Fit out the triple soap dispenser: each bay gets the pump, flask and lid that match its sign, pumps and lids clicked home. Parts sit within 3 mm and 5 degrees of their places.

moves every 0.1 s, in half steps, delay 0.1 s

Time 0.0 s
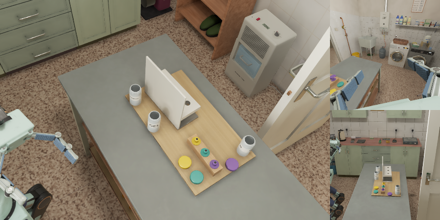C556 R446669315573529438446469422138e345702407

hold
R500496500
R500484500e500484500
R500468500e500466500
R500454500e500456500
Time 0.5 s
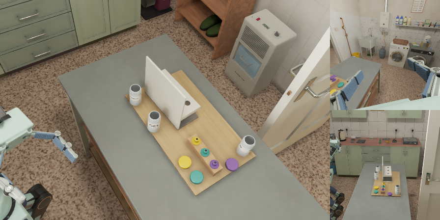C556 R446666315573529438446469422138e345700407

R500446500e502452497
R500454500e501458498
R500464500e500464500
R500466500e499466502
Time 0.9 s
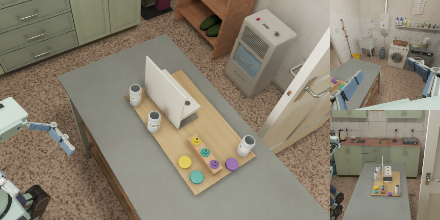C556 R446656315573529438446469422138e345690407

R500464500e500464500
R500466500e499466502
R500464500e499464502
R500470500e499466502
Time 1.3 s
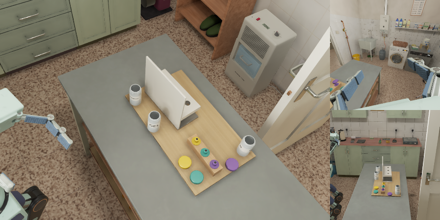C556 R446648315573529438446469422138e345682407

R500482500e496476502
hold
R500498500
hold
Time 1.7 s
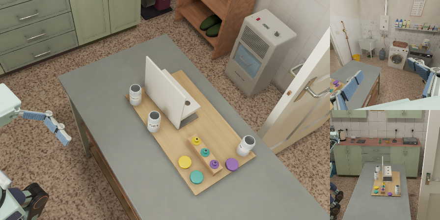C556 R446644315573529438446469422138e345677407

hold
hold
B502501499
B507506496
B514512491
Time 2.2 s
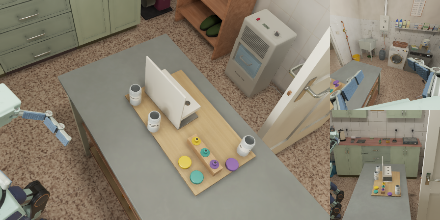C556 R446644315573529438446469422138e345677408

B521518487
B527523483
B532527480
B537531477
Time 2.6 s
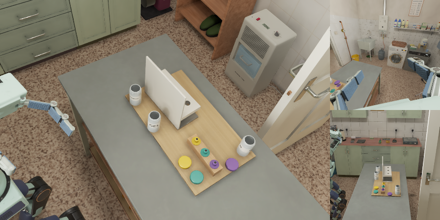C556 R447644323570529435443469424138e349677419

B540532475
B540533475
B540533475
B539532475
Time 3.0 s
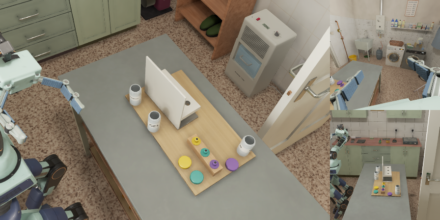C556 R449644339565529430438469428138e359677442

B536530477
B532526480
B526522484
B520517488
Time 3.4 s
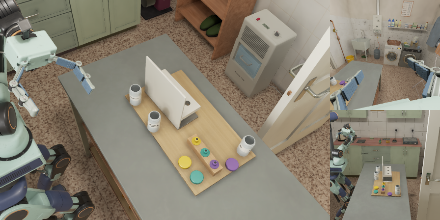C556 R452644355560529426433469433138e369677463

B513511492
hold
hold
hold
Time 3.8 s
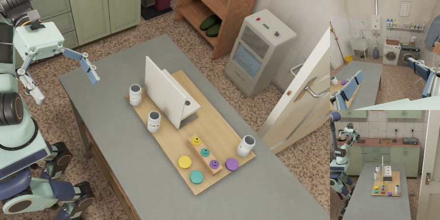C556 R454644361558529424431468435138e374677471

hold
hold
hold
R510508490504500501460
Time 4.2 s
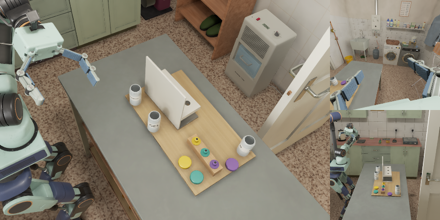C556 R454644360558529424431469435138e374677471

R523516480509500502460
R544530471513496506460
R562542467518494509460
R576552463524492512460
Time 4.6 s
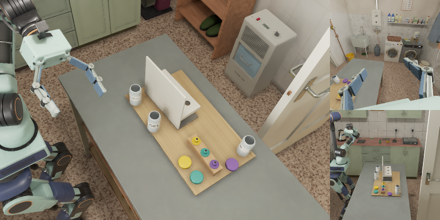C556 R461649355559537428433472431113e376671469

R580556461525490510460
R578556460525488510460
R576556459525486510460
R578558457528484510474
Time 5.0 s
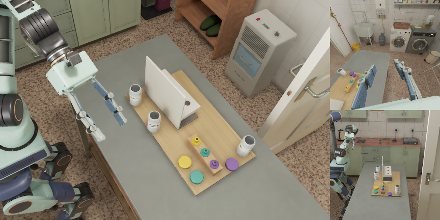C556 R478661346559555441440480422055e384652457

R576558456528482510500
R572558455528480507500
R566558456527478504500
R558558459527476501500
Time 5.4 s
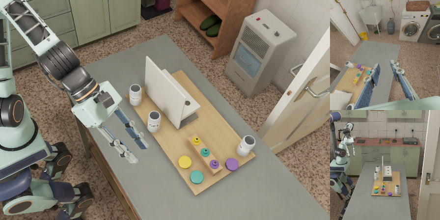C556 R495674336561569462452494412037e392632432

R550556463527476498500
R541554471528474494500
R535554479525474492500
R539564493520474488500
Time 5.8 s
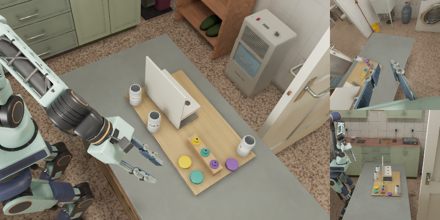C556 R505686329567574489469513406037e392621397

R545574505515476484500
R551580520509482482500e495522371
R553582532504488483500
R553576540498494483500
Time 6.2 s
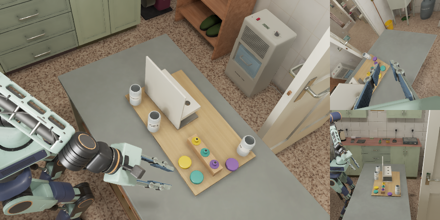C556 R515703331575566507487525404037e391622366

R554576551496500486500
R554572554492506491500
R555566556489508494500
R558564562488510496500
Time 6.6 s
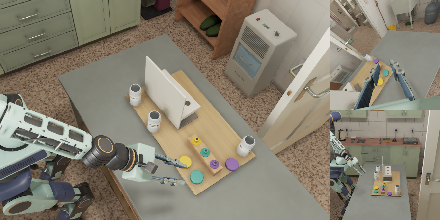C556 R528719341580559504488523403037e395631345

R558562562488514498500
R559562565488516503500
R561558564487514507500
R561554564487514510500
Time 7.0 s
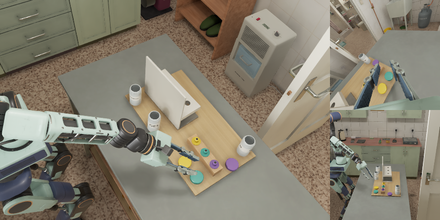C556 R541733355580559491479514403037e413641337

R561552564488514511500
R558548562490514513500
R552544557492512514500
R538532543493508512500
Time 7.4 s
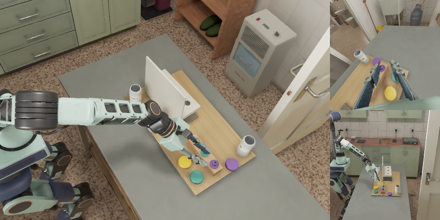C556 R554745368573565479468504405037e437648349

R524518527497504508500
R511506512498502503500
hold
hold
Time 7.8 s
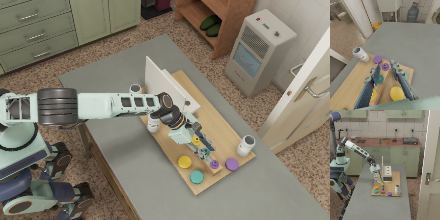C556 R559748373569568474465499406037e446653355

hold
R500500500
R500502500
R506508499
R511518499
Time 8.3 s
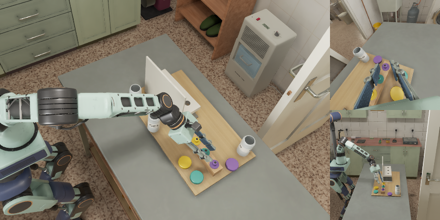C556 R559748373569568474465500406037e446653355

R521536496
R531552494501500498500
R533560493
R531556494
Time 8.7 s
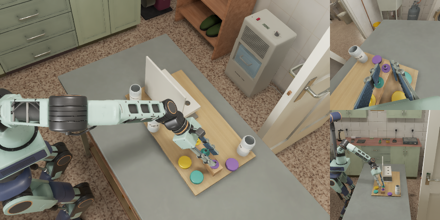C556 R564758372569568474465500406037e451659355

R522540495
R514524496
R505510497
hold
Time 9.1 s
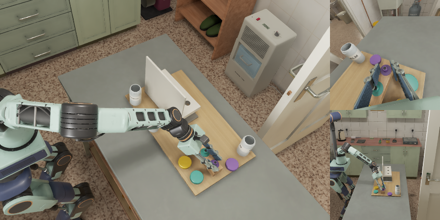C556 R569765371569567474465500406037e457667355

hold
R500502500500500500463
hold
hold
hold
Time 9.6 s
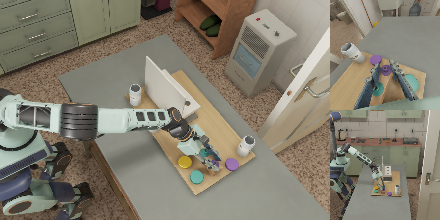C556 R569765371570567475465500406031e457667355

hold
hold
R500496500
R500486500
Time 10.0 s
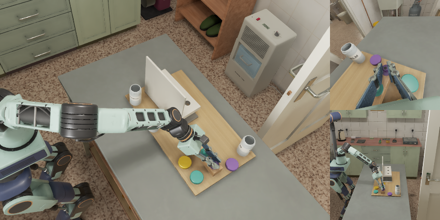C556 R569765371569567475465500406016e457667355

R500470500e491488495
R500458500
R500450503
R500444510500502500500
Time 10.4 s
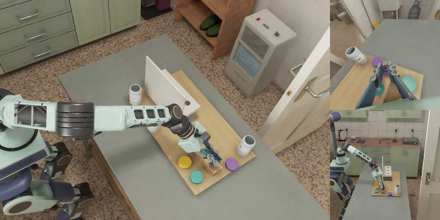C556 R569758371569567474465500406016e455665354

R498436524498508499500
R496426543498514499500
R494422559499518502500
R494426569499520502500
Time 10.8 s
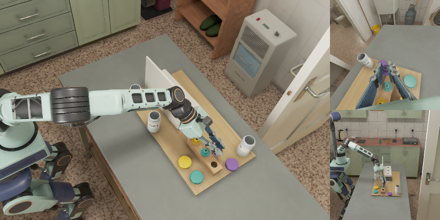C556 R568743378568567469459500409016e452658360

R490436577500522500500
R484450582500524500500e517502565
R476464588500524500500e522510569
R471486592500524500500
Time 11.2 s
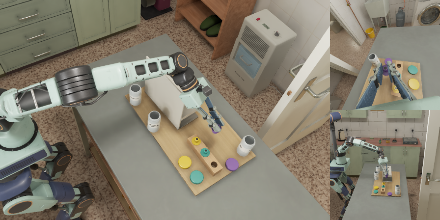C556 R565730395561567458444500417016e454655373

R465500595498522499500
R459512593498522499500
R453520588500522500500
R448528584500522500500
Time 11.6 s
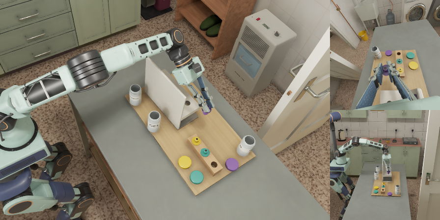C556 R557731416553567448430501428016e459659390

R450530573500520500500
R455530564500516500500
R464524545500512500500
R475516528e505518522
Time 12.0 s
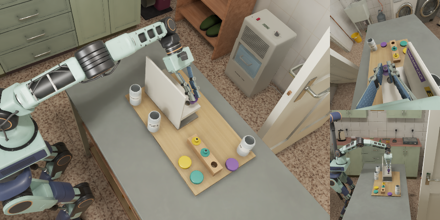C556 R547737432546567442421501439016e461665405

R486510514502504501500
R496504505
hold
hold
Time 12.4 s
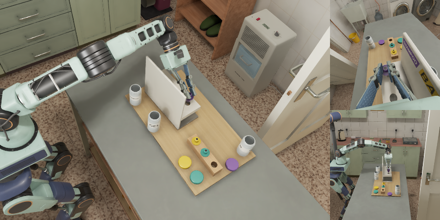C556 R544739434544567441419501441016e461668409

hold
R500508500
R500518500498500499500
R500528500
R500532503
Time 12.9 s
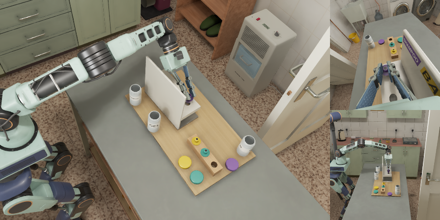C556 R544741434545567440419501441016e462669409

R500532500
R500528500
R500522500
R500514500
